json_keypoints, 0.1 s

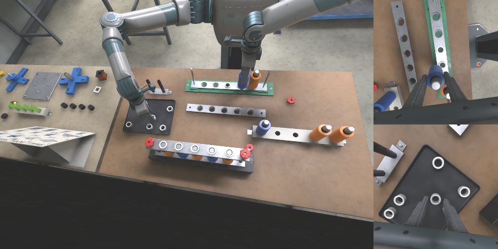R 621 -422 46, 0 0 -100, 86 51 0, 43. L 424 30 145, 0 0 -100, -100 -1 0, 47. Base. Camera 964 -33 844, -36 -21 -91, -17 97 -16
{"right": {"points": [621.8, -421.5, 165.7, 594.5, -438.0, 45.8, 648.5, -406.0, 45.6]}, "left": {"points": [424.0, 29.6, 265.3, 390.3, 29.4, 145.4, 457.2, 30.3, 145.3]}, "base": [0.0, 0.0, 0.000]}

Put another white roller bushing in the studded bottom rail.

{"right": {"points": [621.7, -421.1, 165.8, 594.5, -437.6, 46.0, 648.4, -405.6, 45.7]}, "left": {"points": [395.8, 23.1, 256.4, 366.5, 22.4, 136.6, 423.4, 23.2, 136.2]}, "base": [-0.2, -0.2, 0.000]}
